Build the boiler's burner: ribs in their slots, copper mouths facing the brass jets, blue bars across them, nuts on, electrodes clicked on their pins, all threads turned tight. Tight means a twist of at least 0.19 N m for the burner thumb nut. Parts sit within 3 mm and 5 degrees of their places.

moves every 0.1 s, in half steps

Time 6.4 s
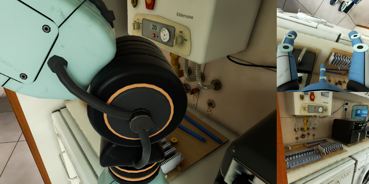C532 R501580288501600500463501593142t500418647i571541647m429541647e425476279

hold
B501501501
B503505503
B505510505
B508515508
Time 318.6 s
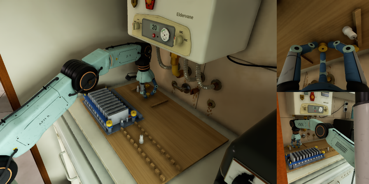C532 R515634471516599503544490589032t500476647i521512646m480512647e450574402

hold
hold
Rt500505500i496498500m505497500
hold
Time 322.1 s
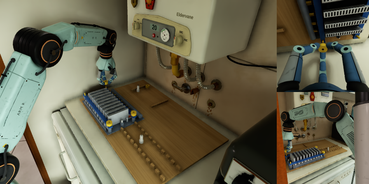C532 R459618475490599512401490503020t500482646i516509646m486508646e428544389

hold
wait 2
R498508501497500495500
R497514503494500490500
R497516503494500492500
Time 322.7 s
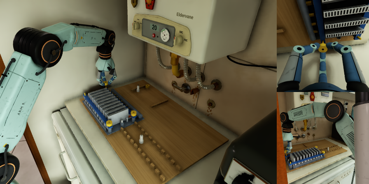C532 R458619475494599510400493504020t500482646i516509646m486508646e427545390

R500512502
R500510500
hold
R500506500
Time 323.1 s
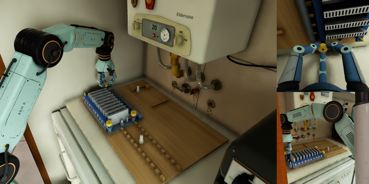C532 R458622475495599509400495504020t500482646i516509646m486508646e427545391

R500506500
R500508500
R500508500
R500510500i484491491m516491490
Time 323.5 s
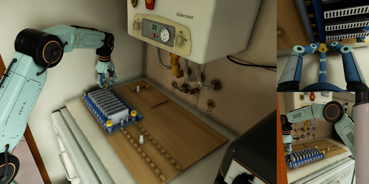C532 R458623475495599509400495504020t500482646i516509646m486508646e427545392

R500510500
R500508500
R500502500
hold
hold
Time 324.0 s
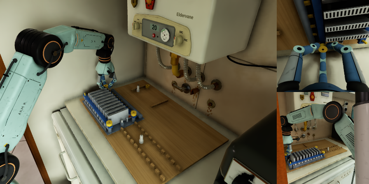C532 R458625475495599509400495504020t500482646i516509646m486509646e427546392

R500502500500532500500
R500502500500564500500
R500502500500578500500
R500502500500578500500m515489491
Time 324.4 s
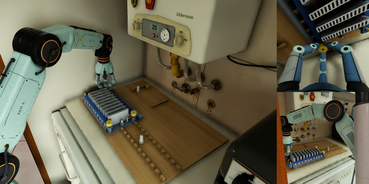C532 R458625475498599510409494540020t500482646i517509646m486509646e427544391

R500502500500578500500
R500502500500572500500t500510496i487493494m511492494
R500502500500546500500t500504498i495498498m504497498
R500500500498516501500t500499500i501501500m499501500
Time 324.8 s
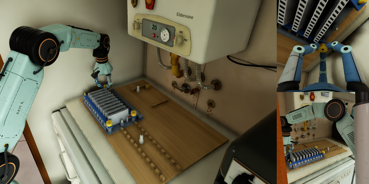C532 R458625475503599510436494577020t500482646i517509646m486509646e425543390

R500482502485502503500t500499500
R499466504474492504500t500502499i498499499m502498499
R499474504481456504500t500507497i491495496m510493495
R500490500491418502500t500512495i485492493m515491492
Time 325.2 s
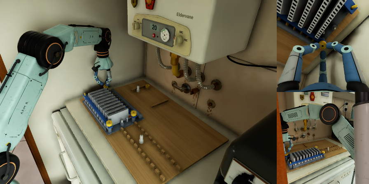C532 R458620475501600498429502570016t500484645i515508645m488508645e426549396

R500498498497400503500t500511495i485492492m514491492
R500500500499394504500t500498503i503502504m497502504
R502502500501394504500t500496505i504503506m495503506
R500500500501396504500t500498504m497502505
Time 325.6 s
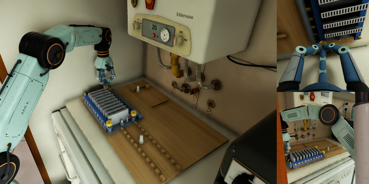C532 R458620475501600497401501510004t500488645i509505644m493504643e426549397

R500498500499396504500t500502501i498499501
R500502500500402502500t500506497i493496496m507496496
R500512500500440502500t500502500i498499500m500500499
R500520500500486500500m498501501
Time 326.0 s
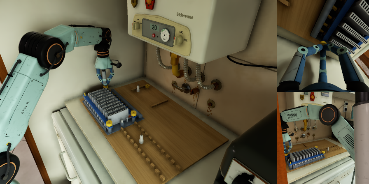C532 R458621475501600497420499440002t500491646i508504645m493504645e426549397

R500516500500542498500t500499501
R499512498500586498500
R500512500499608498500t500497501
R500512500499612498500
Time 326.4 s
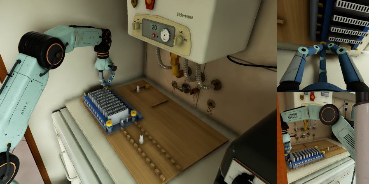C532 R458621475501600498403501477002t500491646i509504646m492504646e427549397

R500512500499610496500
R500512500499610496500t500497502i501502501m497502502
R500512500499612498500
R500512500500614498500i501503501m497503502
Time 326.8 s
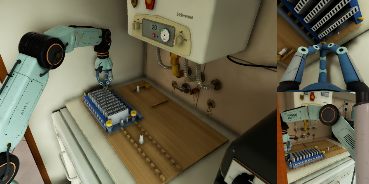C532 R458621475501600497423503563003t500490646i509504646m492504646e427549397

R500512500501610496500
R500512500499612496500i501503502
R500512500499612498500t500496502m496503503
R500510500499604498500i501503502
